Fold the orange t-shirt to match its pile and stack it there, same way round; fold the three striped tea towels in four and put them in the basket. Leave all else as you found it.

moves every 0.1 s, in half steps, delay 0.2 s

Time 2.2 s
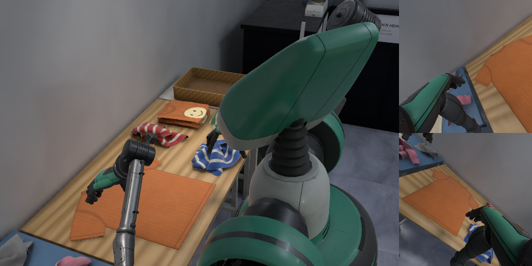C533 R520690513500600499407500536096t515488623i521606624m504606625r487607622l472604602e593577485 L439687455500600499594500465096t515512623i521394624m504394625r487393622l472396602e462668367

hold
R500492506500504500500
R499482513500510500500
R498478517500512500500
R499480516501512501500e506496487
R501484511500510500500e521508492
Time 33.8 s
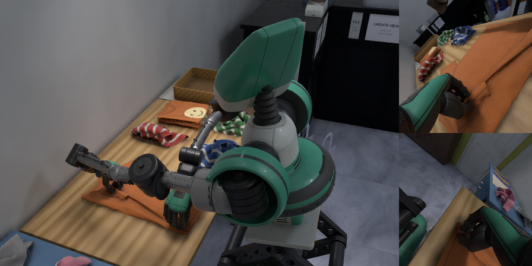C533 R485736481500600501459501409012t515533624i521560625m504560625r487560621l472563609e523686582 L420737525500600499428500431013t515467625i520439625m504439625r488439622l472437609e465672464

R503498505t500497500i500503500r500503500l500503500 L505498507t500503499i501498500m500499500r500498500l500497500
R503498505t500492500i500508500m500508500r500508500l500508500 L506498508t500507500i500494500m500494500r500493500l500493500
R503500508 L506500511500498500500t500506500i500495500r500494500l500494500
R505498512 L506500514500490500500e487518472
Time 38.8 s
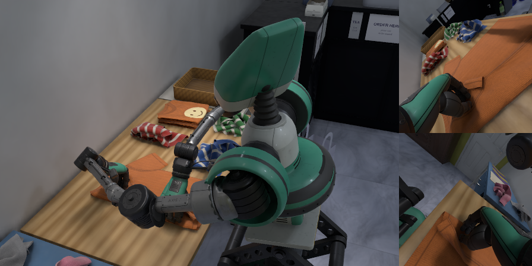C533 R483738490500600501459501409005t515537624i521557625m504558626r487558622l473560609e529683588 L427738527500600499441499419005t515463625i521443625m504443625r487442622l473440609e460683445

R521500522 L532500518t499501499
R518500524 L532500518
R520500526 L531500517e500500497
R520500526 L532500518
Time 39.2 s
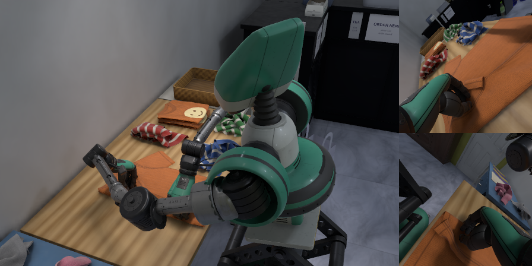C533 R487738494500600501459501409006t515536624i521557625m504558626r487558622l473560609e535682591 L433738531500600499441499419006t515464624i521442625m504443625r487442622l473440609e460685444

R518498524 L529498518t501496499m500501500r500505500l500505500
R515490522 L528490517500498500500t501489497i500504499m500503499
R511480518 L522480512500494500500t502483494i500507497m500504498
R508472515 L516472509500492500500t502485494i500508497m500504498
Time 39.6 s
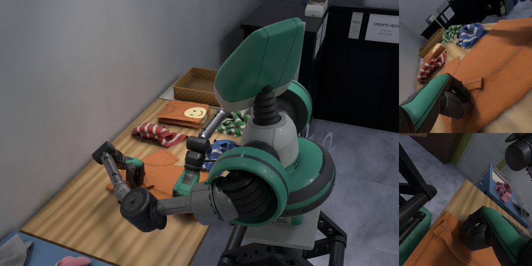C533 R491737500500600501459501409006t515536624i521557625m504558626r487558622l473560609e542679595 L439738535500600499441499419005t515463623i521442625m504443625r487444622l473442610e460685444

R506468514 L515468508500492500500t500508503i500498501m500497501r500496500l500496500
R504468514 L515468508500492500500l500495500
R503480508 L510480507
L503492503
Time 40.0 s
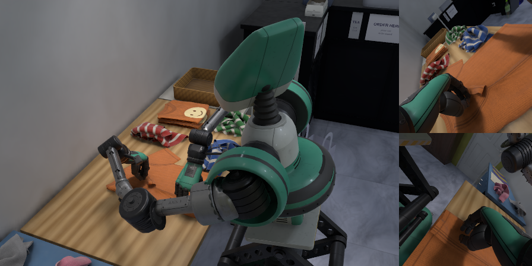C533 R493731503500600501459501409006t515536624i521557625m504558626r487558622l473560609e545676597 L443732537500600499445499416000t515457622i521444624m504445624r487445622l473443609e459684443

hold
L500500500
Rt500497500i500503500m500503500r500503500l500503500 L500500500
R503500503t500491500i500509500m500509500r500509500l500507500 L496500496
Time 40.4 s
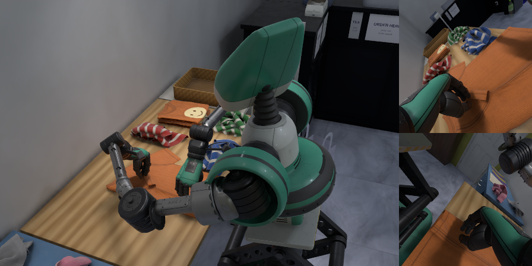C533 R493730504500600501459501409006t515536624i521557625m504558626r487558622l473560609e545675597 L444731538500600499447499415006t515464624i521443625m504443625r487443622l473440609e459684443

R505502507t500486500i500514500m500513500r500512500l499513500 L488500492
R508504509t500483500i500517500m500516500r500515500l501513500 L478502488500498500500
R509506511t500485500i500514500m500514500l500513500 L472504486
R511506512t500491500i500509500r500510500l500510500 L471504485501498501500
